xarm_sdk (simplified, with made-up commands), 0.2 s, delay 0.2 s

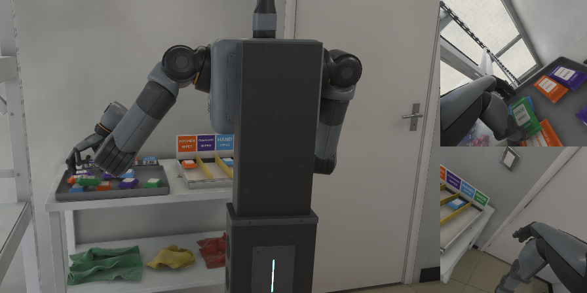R 424 -315 252, 0 0 -100, 100 0 0, 96, tips 17 -13 122, 29 106 123, 6 107 125, -18 107 121. L 348 541 86, 0 0 -100, 15 -99 0, 73, tips 17 -2 123, 28 -91 125, 6 -92 125, -13 -40 67. Base. Camera -1057 233 511, 97 -11 -24, -10 -99 2
right.set_servo_cartesian([423.8, -315.3, 252.0, -180.0, 0.0, 90.0])
right.set_gripper_position(850)
right.move_thumb(16.8, -12.7, 121.9)
right.move_index(29.1, 106.0, 123.5)
right.move_middle(5.6, 107.0, 124.6)
right.move_ring(-18.0, 106.8, 121.1)
left.set_servo_cartesian([348.0, 541.1, 86.4, -179.9, -0.2, 8.5])
left.set_gripper_position(644)
left.move_thumb(17.2, -2.2, 123.5)
left.move_index(27.6, -91.3, 124.7)
left.move_middle(5.6, -91.6, 124.7)
left.move_ring(-13.1, -40.5, 66.7)
base.move(0.0, 0.0, 0.0)

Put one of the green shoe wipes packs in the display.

right.set_servo_cartesian([424.0, -315.4, 251.8, -180.0, 0.0, 90.0])
left.set_servo_cartesian([348.3, 540.7, 82.1, -178.8, 0.1, 8.5])
left.set_gripper_position(649)
left.move_thumb(17.2, -0.8, 123.5)
left.move_index(28.1, -91.8, 124.7)
left.move_middle(5.6, -91.8, 124.6)
left.move_ring(-13.2, -40.5, 66.1)
